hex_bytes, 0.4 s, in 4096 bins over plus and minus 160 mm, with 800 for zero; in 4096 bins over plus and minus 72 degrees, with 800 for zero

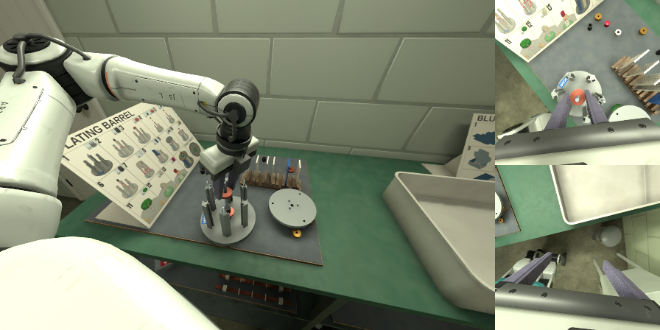R 462 199 -7, 0 100 0, 85 0 -53, 128. L -63 336 320, -19 97 18, 67 0 74, 37. Head 32 38. Camera 489, 0 62 79, 100 0 0

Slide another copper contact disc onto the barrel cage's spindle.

80080080080080080000075E803A67800800800C57800800
